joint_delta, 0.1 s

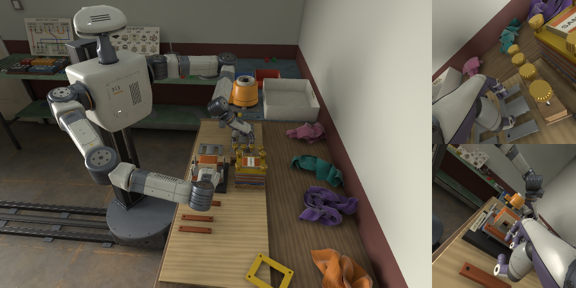R joints 75 14 -82 41 136 -91 -100, 576 -24 64, -22 32 -92, -50 77 39, 16, tips 17 25 107, 17 69 108, 6 44 74, -10 40 66, -21 39 59. L joints 84 57 -99 118 42 -88 105, 532 285 57, 3 2 -100, -79 -61 -4, 43, tips 15 -18 125, 24 -75 125, 6 -75 125, -10 -40 66, -21 -39 60. Torso joints 616. Base. Camera 1062 -536 807, -51 61 -61, 77 63 -2

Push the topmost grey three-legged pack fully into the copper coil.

R531518465556433541535499t500500500i500500500m500500500r500500500l500500500 L500500500500500500500499t500500500i500500500m500500500r500500500l500500500 B500500500
